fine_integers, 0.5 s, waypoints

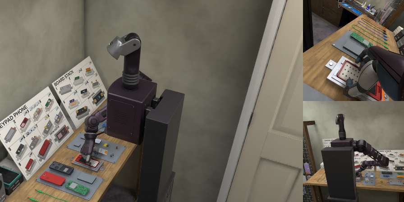R 250 -76 879, -26 -1 -97, -1 100 -1, 28, tips 13 11 91, 13 67 91, 5 37 60, -8 34 54, -18 33 49. Base. Camera -373 1086 2077, 25 -81 -53, -93 -34 9
25045,-7597,87893,161,-28767,115,2818,1281,1114,9072,1305,6694,9116,501,3689,6045,-787,3367,5387,-1776,3322,4852,0,0,0

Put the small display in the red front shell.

25608,-17124,89052,3998,-31125,51,2795,1284,1127,9075,1298,6676,9119,501,3693,6261,-790,3397,5578,-1730,3297,4937,-4,0,0
